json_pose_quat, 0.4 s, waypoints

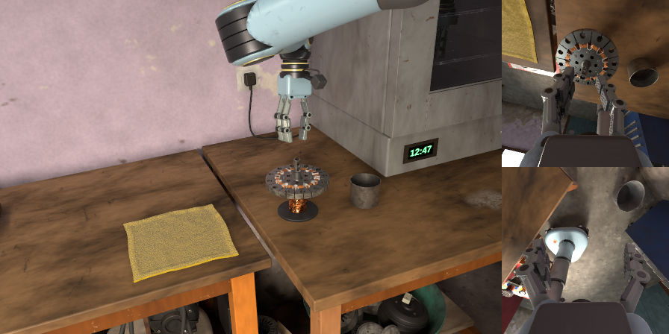R 516 -241 1099, 0 0 -100, 0 -100 0, 104. L 282 582 1086, -24 -6 -97, 77 -62 -15, 35. Camera -685 224 1528, 80 39 -45, 41 -91 -6
{"right": {"position": [0.516, -0.241, 1.099], "rotation": [0.000, -1.000, 0.000, 0.000], "gripper": 0.104}, "left": {"position": [0.282, 0.582, 1.086], "rotation": [0.028, -0.892, -0.434, 0.121], "gripper": 0.035}}

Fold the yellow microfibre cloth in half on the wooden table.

{"left": {"position": [0.254, 0.658, 1.072], "rotation": [0.064, -0.739, -0.658, 0.128]}}
